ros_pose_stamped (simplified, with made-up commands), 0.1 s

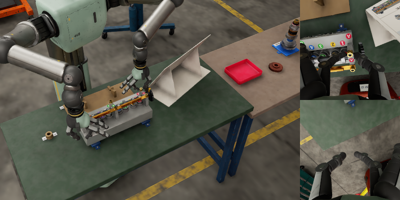R 576 -375 320, 1 1 -100, 58 81 1, 20, tips 0 -19 145, 23 103 129, 0 18 147, -23 103 129. L 416 113 163, 0 0 -100, 46 89 0, 20, tips 0 20 145, 23 -103 129, 0 -17 146, -23 -103 129. Base. Camera 1395 -801 1438, -49 49 -72, 71 70 0
right_pose: {position: {x: 0.5758, y: -0.3746, z: 0.3199}, orientation: {x: 0.305, y: 0.952, z: 0.005, w: 0.003}}
right_gripper: {position: 0.0200}
right_thumb: {thumb_x: 0.0000, thumb_y: -0.0193, thumb_z: 0.1445}
right_index: {index_x: 0.0230, index_y: 0.1025, index_z: 0.1289}
right_middle: {middle_x: 0.0000, middle_y: 0.0183, middle_z: 0.1469}
right_ring: {ring_x: -0.0230, ring_y: 0.1026, ring_z: 0.1290}
left_pose: {position: {x: 0.4163, y: 0.1133, z: 0.1628}, orientation: {x: -0.239, y: -0.971, z: 0.002, w: 0.000}}
left_gripper: {position: 0.0198}
left_thumb: {thumb_x: 0.0000, thumb_y: 0.0201, thumb_z: 0.1448}
left_index: {index_x: 0.0230, index_y: -0.1026, index_z: 0.1291}
left_middle: {middle_x: 0.0000, middle_y: -0.0175, middle_z: 0.1463}
left_ring: {ring_x: -0.0230, ring_y: -0.1028, ring_z: 0.1290}
base: {forward: 0.0000, left: 0.0000, turn_left: 0.000}

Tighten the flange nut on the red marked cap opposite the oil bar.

right_pose: {position: {x: 0.5760, y: -0.3747, z: 0.3199}, orientation: {x: 0.306, y: 0.952, z: 0.005, w: 0.003}}
right_gripper: {position: 0.0203}
right_thumb: {thumb_x: 0.0000, thumb_y: -0.0190, thumb_z: 0.1440}
right_index: {index_x: 0.0230, index_y: 0.1033, index_z: 0.1290}
right_middle: {middle_x: 0.0000, middle_y: 0.0186, middle_z: 0.1470}
right_ring: {ring_x: -0.0230, ring_y: 0.1026, ring_z: 0.1291}
left_pose: {position: {x: 0.4162, y: 0.1123, z: 0.1624}, orientation: {x: -0.240, y: -0.971, z: 0.002, w: 0.000}}
left_gripper: {position: 0.0115}
left_thumb: {thumb_x: 0.0000, thumb_y: 0.0151, thumb_z: 0.1448}
left_index: {index_x: 0.0230, index_y: -0.1024, index_z: 0.1292}
left_middle: {middle_x: 0.0000, middle_y: -0.0135, middle_z: 0.1463}
left_ring: {ring_x: -0.0230, ring_y: -0.1027, ring_z: 0.1291}
